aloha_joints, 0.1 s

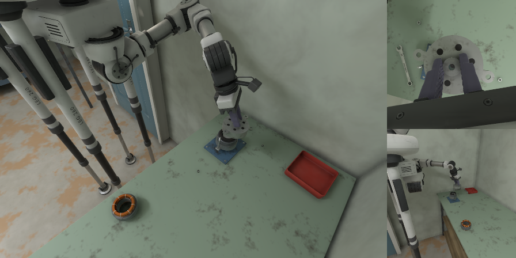R joints -71 106 81 127 95 77 -67, 700 43 205, 41 5 -91, 12 -99 0, 24. Torso joints 630. Base. Camera 751 -406 624, -29 61 -74, 90 44 1
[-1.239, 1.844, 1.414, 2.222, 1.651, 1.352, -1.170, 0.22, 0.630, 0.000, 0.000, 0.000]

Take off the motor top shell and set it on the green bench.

[-1.117, 1.807, 1.508, 2.177, 1.733, 1.303, -1.165, 0.00, 0.630, 0.000, 0.000, 0.000]
